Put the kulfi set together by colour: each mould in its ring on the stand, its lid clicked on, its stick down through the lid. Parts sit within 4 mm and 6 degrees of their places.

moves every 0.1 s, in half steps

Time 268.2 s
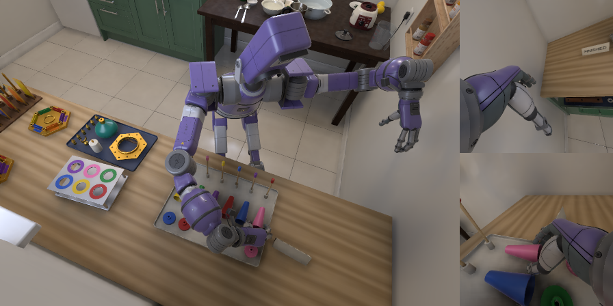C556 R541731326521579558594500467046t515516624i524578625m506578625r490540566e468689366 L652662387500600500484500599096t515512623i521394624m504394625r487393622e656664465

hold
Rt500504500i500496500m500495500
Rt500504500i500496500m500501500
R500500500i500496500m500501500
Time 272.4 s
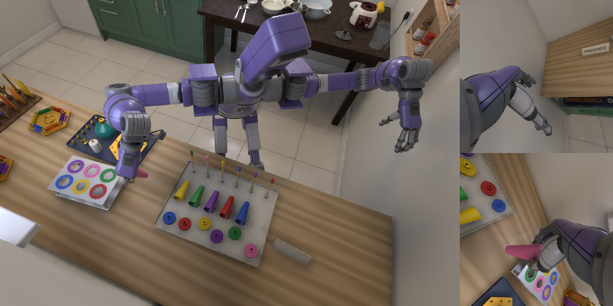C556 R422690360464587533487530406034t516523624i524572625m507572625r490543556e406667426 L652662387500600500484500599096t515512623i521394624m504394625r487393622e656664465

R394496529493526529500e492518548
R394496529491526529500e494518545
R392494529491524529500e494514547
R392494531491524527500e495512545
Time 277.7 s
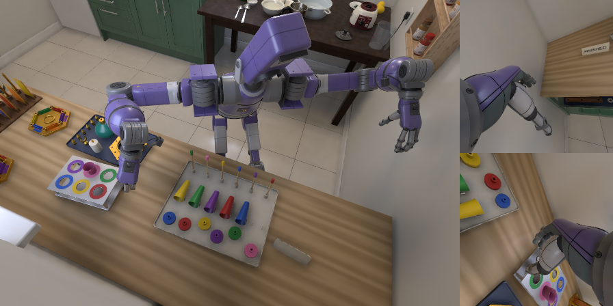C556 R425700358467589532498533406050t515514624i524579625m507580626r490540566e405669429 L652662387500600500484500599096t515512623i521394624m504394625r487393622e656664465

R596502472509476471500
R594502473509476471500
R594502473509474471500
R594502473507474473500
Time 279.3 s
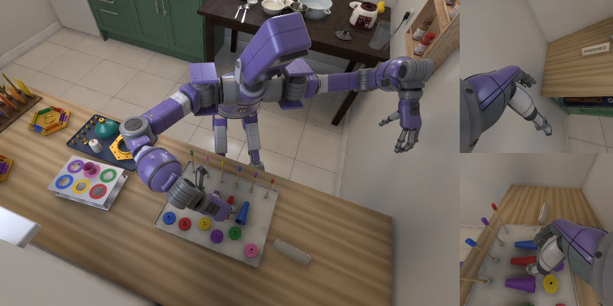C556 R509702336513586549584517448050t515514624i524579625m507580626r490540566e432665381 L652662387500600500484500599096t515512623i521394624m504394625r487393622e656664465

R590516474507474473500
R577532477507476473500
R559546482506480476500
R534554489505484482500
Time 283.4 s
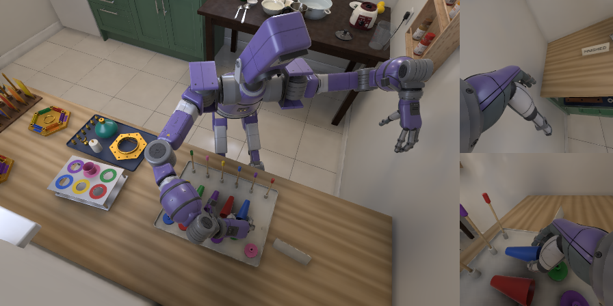C556 R525722331520579558594501466034t515521624i524569626m507571625r490542556e451681370 L652662387500600500484500599096t515512623i521394624m504394625r487393622e656664465

R497402503497504505500
R484394509496508509500e471440508
R469400515493512514500e458436520
R448422522491518519500e441442535
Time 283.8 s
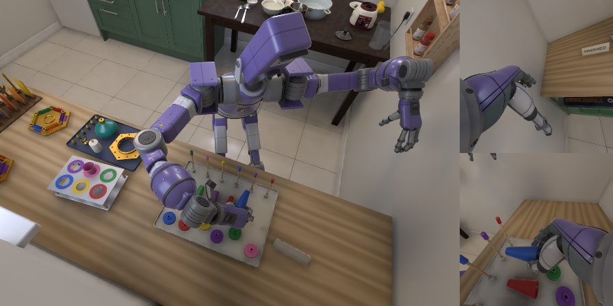C556 R521703333518582554592506460034t515521624i524569626m507571625r490542556e444670372 L652662387500600500484500599096t515512623i521394624m504394625r487393622e656664465

R429444529490522523500
R420468534489522528500
R418482534489524528500
R418494534489524528500
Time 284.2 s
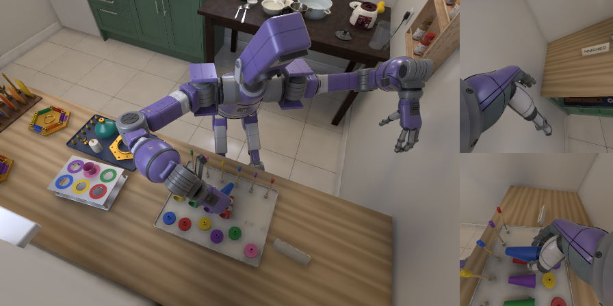C556 R503695340509590543579520442034t515521624i524569626m507571625r490542556e430662383 L652662387500600500484500599096t515512623i521394624m504394625r487393622e656664465

R418498534489522528500
R419500536489522528500
R419500536487522528500t500513497r500501500
R418498534487524528500
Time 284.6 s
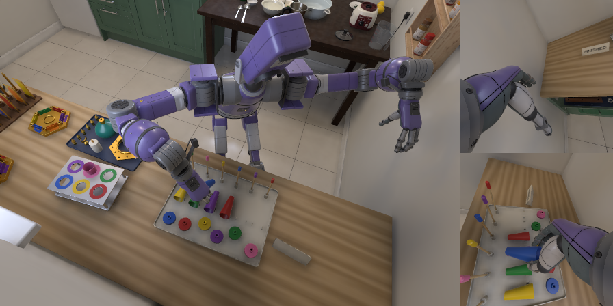C556 R487695346498594534565527429034t515521624i524569626m507571625r490542556e419661396 L652662387500600500484500599096t515512623i521394624m504394625r487393622e656664465

R420498534488522526500
R422500533490522525500
R427500530490520525500
R442498524491516521500
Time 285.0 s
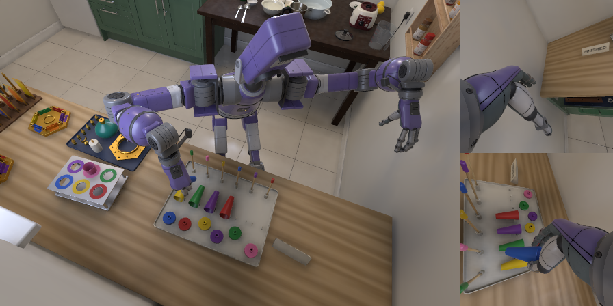C556 R469695353485595527546531417034t515521624i524569626m507571625r490543556e412663408 L652662387500600500484500599096t515512623i521394624m504394625r487393622e656664465

R461498517495512514500
R481500507498506507500
R494500502
R500500500
hold
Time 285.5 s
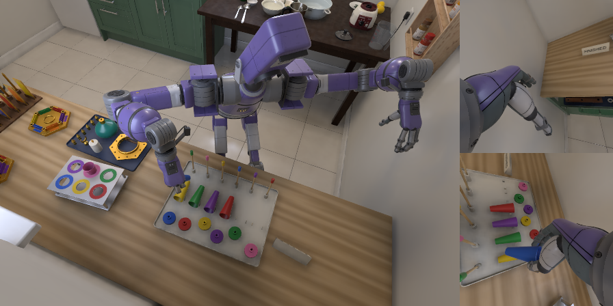C556 R464695355481595525540531414034t515521624i524569626m507571625r490543556e410663412 L652662387500600500484500599096t515512623i521394624m504394625r487393622e656664465

hold
B498496500
B494489500
B490481500
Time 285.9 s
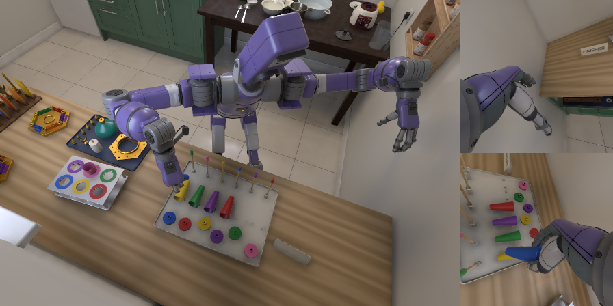C556 R461695356480595526540532414034t515521624i524569626m507571625r490543556e408663412 L649662388500600500484500599096t515512623i521394624m504394625r487393622e654664465

R494500502500500500500 B486475500
B483470500
R500500500 B482468500
B483468500
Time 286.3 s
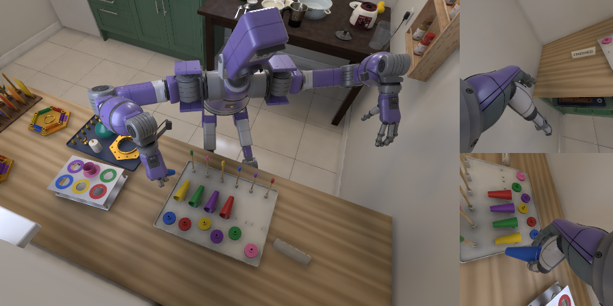C556 R447695361480595526540532414034t515521624i524569626m507571625r490543556e395663417 L635662393500600500484500599096t515512623i521394624m504394625r487393622e641664470

B484470500
B485473500
B489480500
B492486500
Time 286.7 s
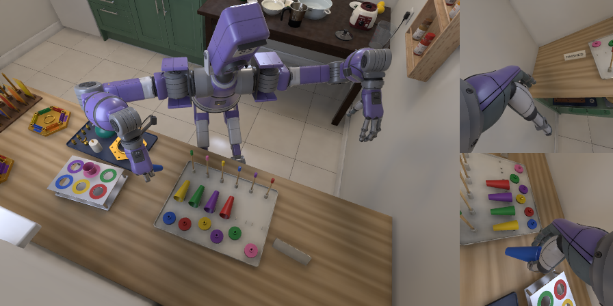C556 R435695365481595526540531414034t515521624i524569626m507571625r490543556e383663421 L623662397500600500484500599096t515512623i521394624m504394625r487393622e628664474

hold
hold
hold
hold
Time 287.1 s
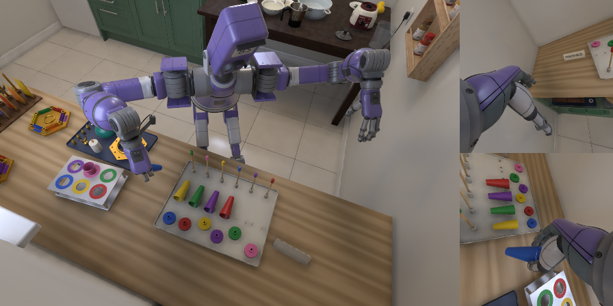C556 R435695365480595526540532414034t515521624i524569626m507571625r490543556e381663422 L623662397500600500484500599096t515512623i521394624m504394625r487393622e627664475

hold
hold
hold
R475496499498506507500
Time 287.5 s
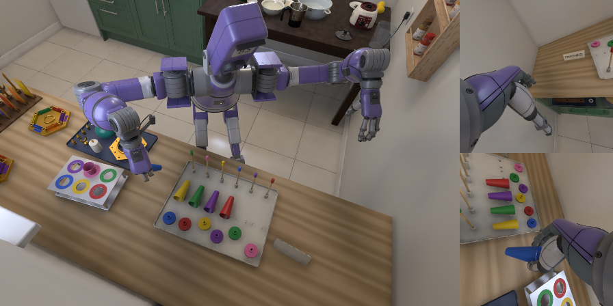C556 R435695365480595526539532414034t515521624i524569626m507571625r490543556e381663422 L623662397500600500484500599096t515512623i521394624m504394625r487393622e627664475

R446494498493512514500
R418490497489518520500
R401490495488520524500
R393488494487522528500
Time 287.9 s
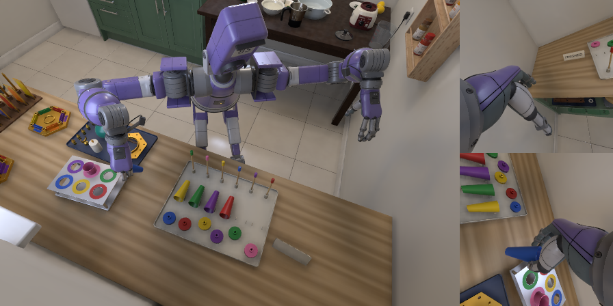C556 R419693364471593522525530408034t515521624i524569626m507571625r490543556e379665428 L623662397500600500484500599096t515512623i521394624m504394625r487393622e627664475

R391488494487524530500
R391488494487524528500
R391488494487524528500
R387488495487524530500
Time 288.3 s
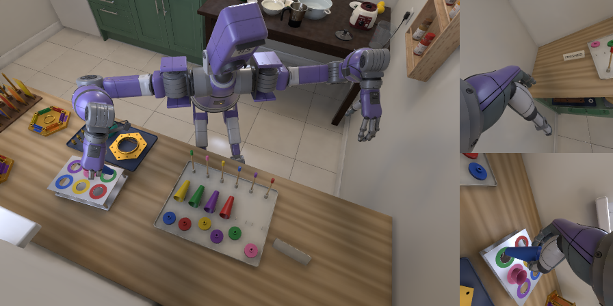C556 R391690363454587520500522403034t515521624i524569626m507571625r490543556e377667435 L623662397500600500484500599096t515512623i521394624m504394625r487393622e627664475

R391488494487524530500
R388488493486524531500
R392490492487522528500e496512518
R397494493487522528500e497512513 Le500500500
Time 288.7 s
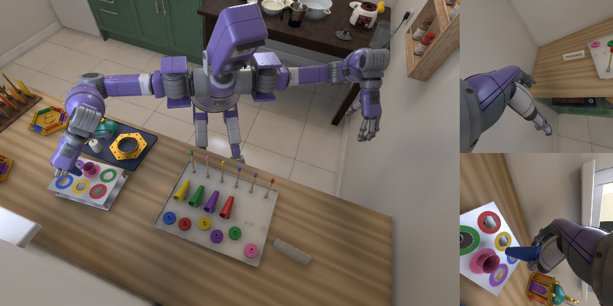C556 R367688362441578522479511403034t515521624i524569626m507571625r490543556e376669441 L623662397500600500484500599096t515512623i521394624m504394625r487393622e627665475

R407498492486522526500
R434508495489516522500
R462520498494512516500
R485514498496506509500
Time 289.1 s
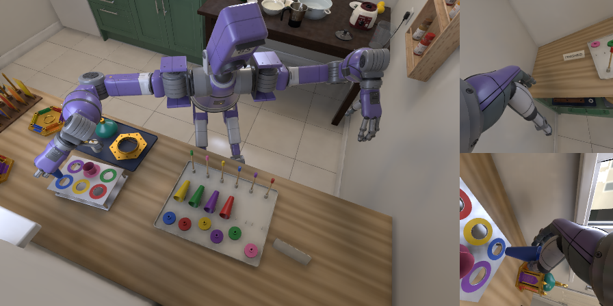C556 R355689361433570524467501406034t515521624i524569626m507571625r490543556e376670442 L623662397500600500484500599096t515512623i521394624m504394625r487393622e627664475

hold
hold
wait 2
R501500498
hold
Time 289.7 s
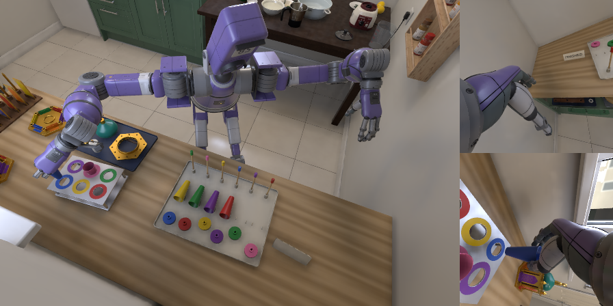C556 R355689361433570524467500406034t515521624i524569626m507571625r490543556e376670442 L623662397500600500484500599096t515512623i521394624m504394625r487393622e627664475

hold
hold
R500524500
R498552501
R498570501
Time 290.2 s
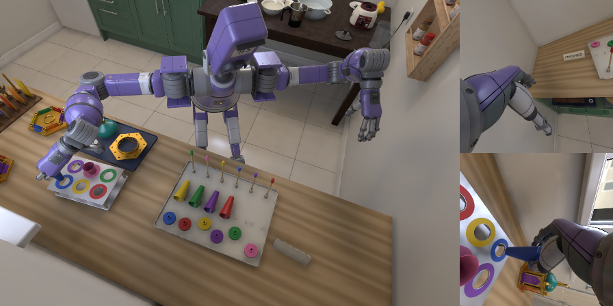C556 R354695360433570524467500406034t515521624i524569626m507571625r490543556e376670443 L623662397500600500484500599096t515512623i521394624m504394625r487393622e627664475

R501580502
R501568502
R498554501
R500538500
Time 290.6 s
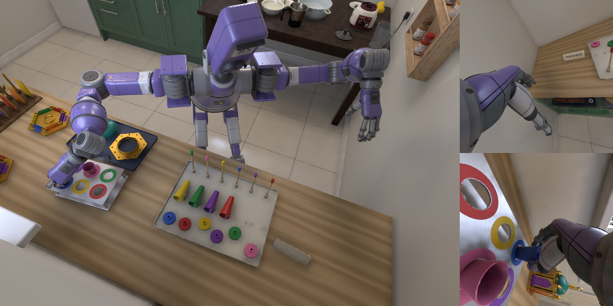C556 R354708361432570524467500406034t515521624i524569626m507571625r490543556e376670445 L623662397500600500484500599096t515512623i521394624m504394625r487393622e627664475

R500528500
R500516500
hold
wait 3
Rt501507499i499497499m500496499
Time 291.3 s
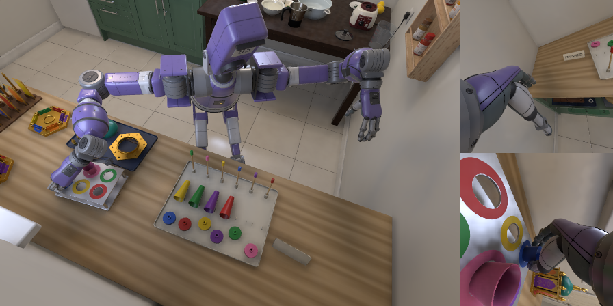C556 R354713361433570524467500406034t515521624i524569626m507571625r490543556e376670444 L623662397500600500484500599096t515512623i521394624m504394625r487393622e627664475

Rt501500500i500499500m500499500
Rt500499500i500501500m500501500
Rt500499500i500502500m500502500
Rt499499500i500503500m500503500
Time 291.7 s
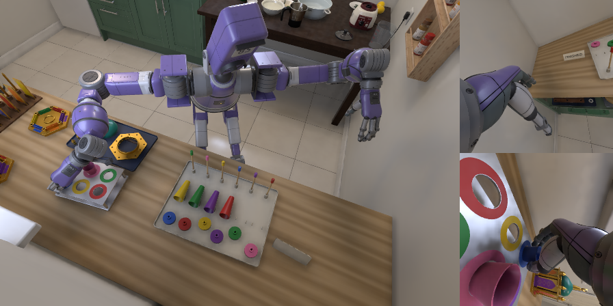C556 R354713361433570524467500406038t515519624i524570626m507572626r490543556e376670445 L623662397500600500484500599096t515512623i521394624m504394625r487393622e627664475

Rt500498500i500503500m500503500
Rt500493500i500509500m500507500r500498504
Rt500495500r500499505
Rt500497500r500499506
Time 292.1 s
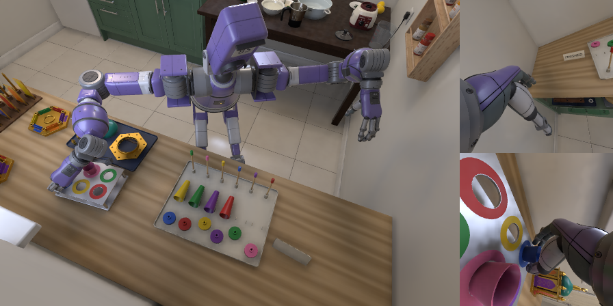C556 R354713361433570524467500406049t515514624i524578626m507579626r490542559e376670445 L623662397500600500484500599096t515512623i521394624m504394625r487393622e627664475

Rr500499506
Rr500499505
hold
hold
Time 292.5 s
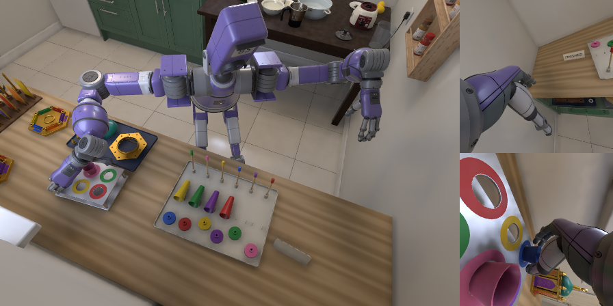C556 R354713361433570524467500406051t515513624i524580626m507580626r490541565e376670445 L623662397500600500484500599096t515512623i521394624m504394625r487393622e627664475

Rr500500501
R506488498501498498500
R511464495502494493500e499504502
R529444492505490488500e501504498
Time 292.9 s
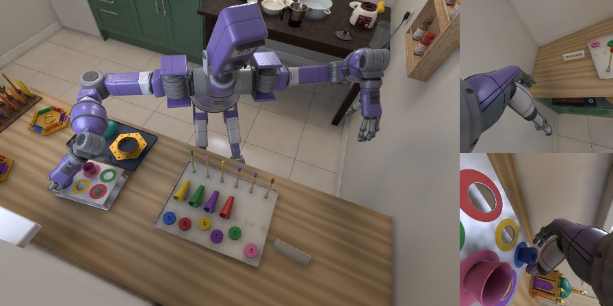C556 R356708360434572523469502405051t515514624i524580626m507580626r490541566e376671445 L623662397500600500484500599096t515512623i521394624m504394625r487393622e627665475

R551438490509484481500e501498487
R573448487512480476500e502494477
R589470484512478474500
R601488483514476474500
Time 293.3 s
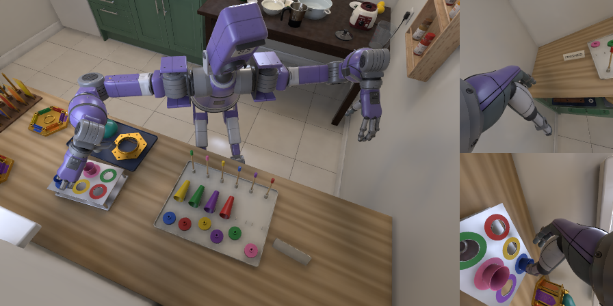C556 R373699357444580520486514402051t515514624i524580626m507580626r490541566e376670440 L623662397500600500484500599096t515512623i521394624m504394625r487393622e627664475

R603498483514478474500
R607500482513478472500
R605502484513478472500
R605502484511476472500
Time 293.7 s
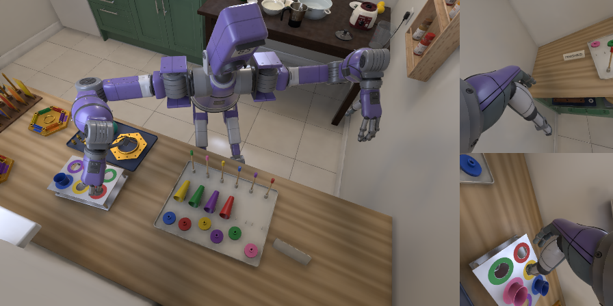C556 R396700354458588520507525403051t515514624i524580626m507580626r490541566e378668431 L623662397500600500484500599096t515512623i521394624m504394625r487393622e627664475

R603502483511476472500
R605502482513478472500
R605502482513478472500e519482449 Le500498500
R605502482513478472500e522480451
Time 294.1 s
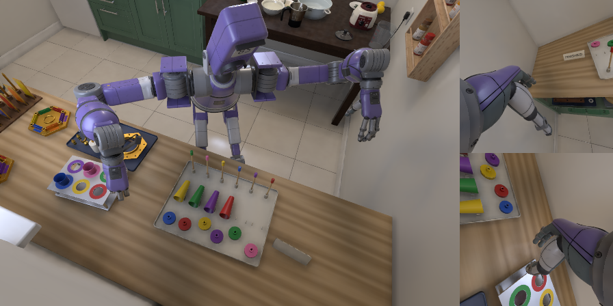C556 R420700350472594522528530409051t515514624i524580626m507580626r490541566e382665421 L623662397500600500484500599096t515512623i521394624m504394625r487393622e627664475

R605502482511476472500
R605506482512476474500
R605504482512478474500
R603502483513478472500
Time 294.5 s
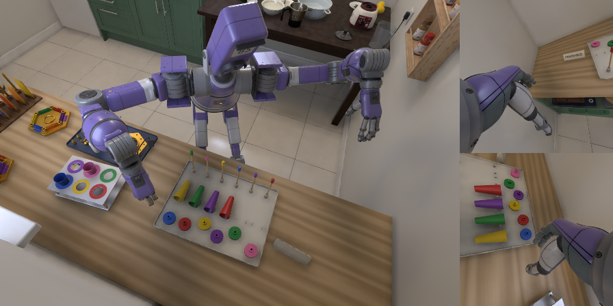C556 R443701347486595528549531419051t515514624i524580626m507580626r490541566e388663409 L623662397500600500484500599096t515512623i521394624m504394625r487393622e627664475

R603502483513478472500e535494447
R603504483511478472500
R604502480511478472500
R603504481512478474500
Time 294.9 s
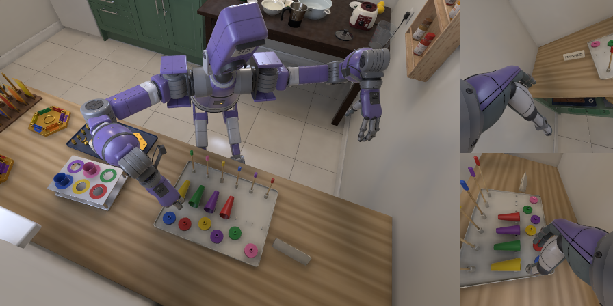C556 R466701343500593536568526431051t515514624i524580626m507580626r490541566e397663397 L623662397500600500484500599096t515512623i521394624m504394625r487393622e627664475

R607506482511476472500
R607506482511476472500e564514445
R603504483512478474500
R605506482511478472500
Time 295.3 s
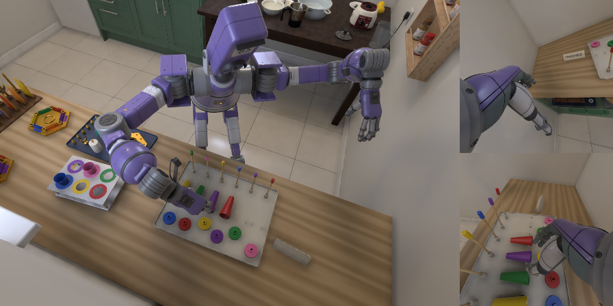C556 R489702340511589545583517447051t515514624i524580626m507580626r490541566e411666385 L623662397500600500484500599096t515512623i521394624m504394625r487393622e627664475

R603510483513478472500
R590524482512478474500
R575542486510480475500
R551554490509484479500e559542482
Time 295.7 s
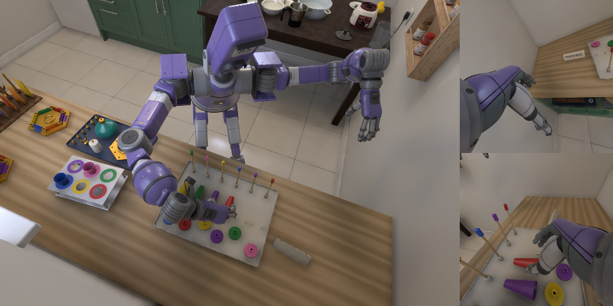C556 R506707337519582554592505461051t515514624i524580626m507580626r490541566e429675376 L623662397500600500484500599096t515512623i521394624m504394625r487393622e627664475

R524552496507490486500e533532493
R508538498502494493500
R500518500
R500502500500500500500
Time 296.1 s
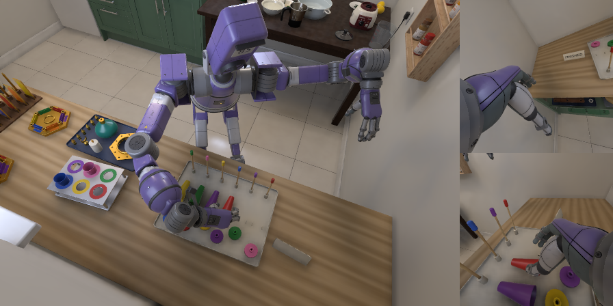C556 R510715337521579558594500466051t515514624i524580626m507580626r490541566e434679375 L623662397500600500484500599096t515512623i521394624m504394625r487393622e627664475

R500500500
hold
R500510500t500503500i500498500m500498500
R498528501t500508499i500496499m500496499r500500499
R499546502t500503500i500499500m500498500r500499500
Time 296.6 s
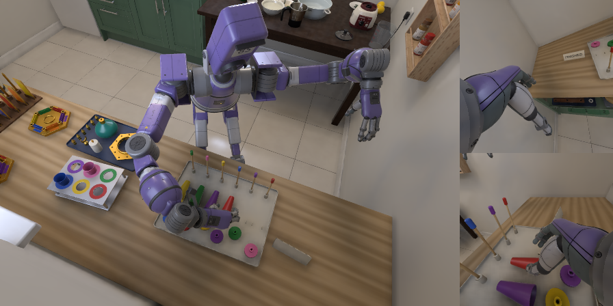C556 R510717337521579558594500466047t515516624i524578625m507578625r490541566e435681376 L623662397500600500484500599096t515512623i521394624m504394625r487393622e627664475

R499556502t500499500
R500556500i500501500r500500501
R500542500t500498500
R500528500
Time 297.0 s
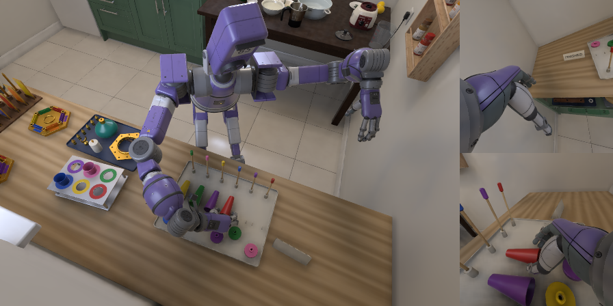C556 R510728337521579558594500466047t515516624i524578625m507578626r490540566e436687376 L623662397500600500484500599096t515512623i521394624m504394625r487393622e627664475

hold
hold
hold
hold
Rt500503500i500497500m500497500
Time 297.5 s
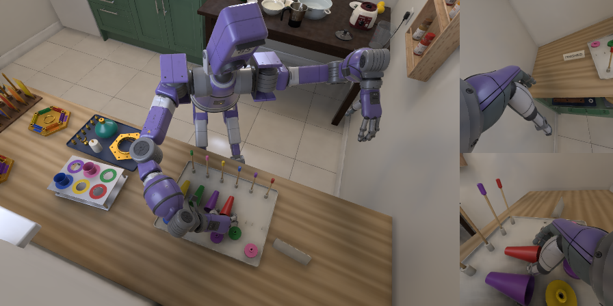C556 R509730337521579558594500465047t515516624i524578625m507578626r490540566e436687376 L623662397500600500484500599096t515512623i521394624m504394625r487393622e627664475

Rt500505500i500495500m500495500
Rm500495500
Rt500504500i500496500m500494500
Rt500504500i500496500m500494500
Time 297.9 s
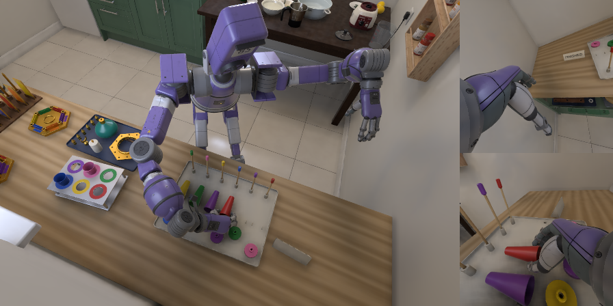C556 R509730337521579558594500465038t515520624i524573625m507572626r490540566e436687376 L623662397500600500484500599096t515512623i521394624m504394625r487393622e627664475

Rt500499500i500496500m500499499
Ri500496500
Ri500496500m500501499
Ri500496500
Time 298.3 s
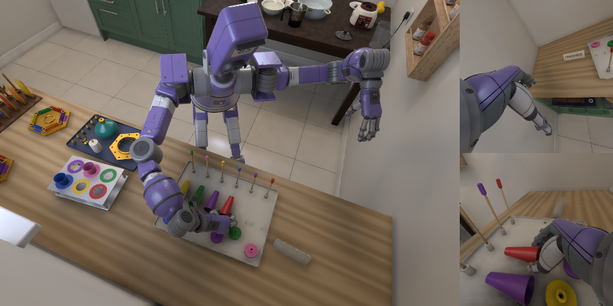C556 R509730337521579558594500465038t515518624i524569625m507572625r490540566e436687376 L623662397500600500484500599096t515512623i521394624m504394625r487393622e627664475

Rt500505500i499500500m500499500r500500499
Rt501509499i499499500m499496500r500500497
Rt501508499m500497499
Rt500507499i500496499m500496499r500500497
